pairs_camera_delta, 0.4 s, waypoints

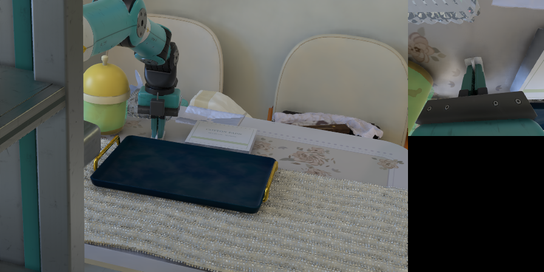R -110 -13 1635, -6 91 40, 100 8 -3, 3. Camera 666, 7 -91 -40

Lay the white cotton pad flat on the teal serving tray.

position x=+4 y=-15 z=-16 grip=+3
